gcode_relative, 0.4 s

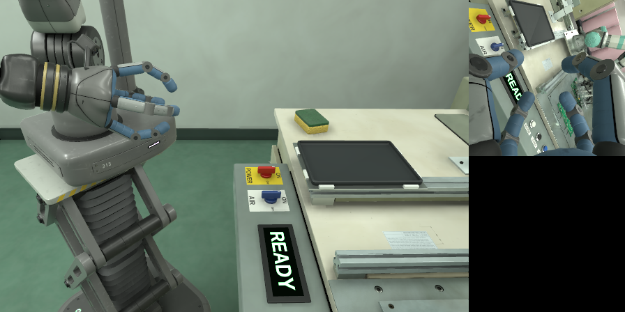R 319 -1 1143, 38 86 -33, 92 -32 23, 53, tips 0 -38 123, 28 0 123, 0 28 123, -28 0 123. Camera 694 -259 1354, -56 62 -55, 73 68 2

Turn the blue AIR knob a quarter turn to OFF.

G91 G1 X5.7 Y38.1 Z-22.9 A-11.8 B-5.6 C10.4 S26.7
M100 (thumb) 0.0 10.6 -3.9
M100 (index) -16.0 0.0 -7.0
M100 (middle) 0.0 -16.0 -7.0
M100 (ring) 16.0 0.0 -7.0
